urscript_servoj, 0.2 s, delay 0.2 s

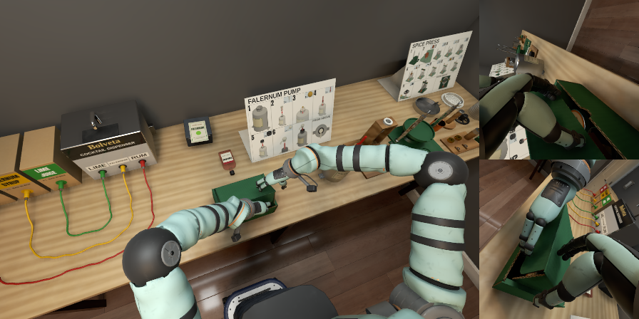R joints 122 54 -127 100 -33 33 118, 488 -99 1047, -1 -5 -100, 25 97 -5, 69, tips 13 -2 104, 17 80 105, 3 81 105. L joints 125 35 -128 108 -60 1 147, 450 -20 997, 34 0 -94, 9 99 4, 70, tips 14 2 104, 18 -81 105, 4 -81 105. Torso joints 289. Base. Camera 226 150 1797, 47 -20 -86, -33 -94 5
servoj([2.1291, 0.9422, -2.2080, 1.7373, -0.5771, 0.5777, 2.0545]) # right
rq_move(36) # right
set_thumb([0.013, -0.002, 0.104]) # right
set_index([0.017, 0.080, 0.105]) # right
set_middle([0.003, 0.081, 0.105]) # right
servoj([2.1761, 0.6033, -2.2427, 1.8801, -1.0398, 0.0224, 2.5610]) # left
rq_move(33) # left
set_thumb([0.014, 0.002, 0.104]) # left
set_index([0.018, -0.081, 0.105]) # left
set_middle([0.004, -0.081, 0.105]) # left
set_torso([0.289])
set_base([0.000, 0.000, 0.0000])

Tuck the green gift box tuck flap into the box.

servoj([2.1118, 0.9374, -2.2280, 1.7893, -0.5761, 0.5012, 2.0790]) # right
rq_move(34) # right
set_thumb([0.013, -0.001, 0.104]) # right
set_index([0.018, 0.081, 0.105]) # right
servoj([2.2248, 0.5548, -2.3152, 1.9193, -0.9792, -0.0817, 2.5973]) # left
set_thumb([0.013, 0.002, 0.105]) # left
set_middle([0.003, -0.080, 0.104]) # left
set_base([0.000, 0.000, 0.0002])
